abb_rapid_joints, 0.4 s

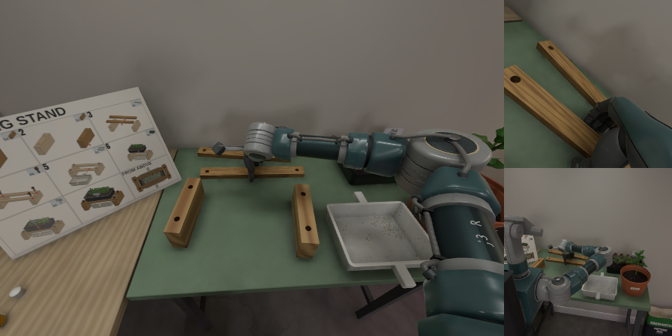R joints 92 31 -99 98 55 -68 73, 612 -24 15, 0 0 -100, 100 6 0, 54, tips 15 13 124, 21 81 125, 4 81 125, -12 81 122, -28 84 110. Torso joints 549. Base. Head -3 43. Camera 137 -7 476, 73 -4 -68, -5 -100 0
MoveAbsJ [91.9,31.4,-99.0,97.9,54.9,-67.5,72.7], vmax, fine, tool0;
g_MoveTo 53.6;
Set_thumb [15.2,12.5,124.4];
Set_index [21.0,81.1,125.4];
Set_middle [3.8,81.3,125.0];
Set_ring [-12.4,81.5,121.7];
Set_little [-27.9,83.7,109.6];
Set_torso [549.1];
Set_base [0.0,0.0,0.0];
Set_head [-2.9,42.9];

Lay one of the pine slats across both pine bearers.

MoveAbsJ [92.1,31.7,-98.8,98.3,55.1,-67.8,72.6], vmax, fine, tool0;
g_MoveTo 53.9;
Set_thumb [15.4,13.1,124.4];
Set_index [21.1,81.2,125.4];
Set_middle [3.8,80.8,125.1];
Set_ring [-12.4,81.2,121.7];
Set_little [-27.8,83.3,109.6];
Set_base [-0.2,-0.2,0.0];
Set_head [-2.8,42.9];
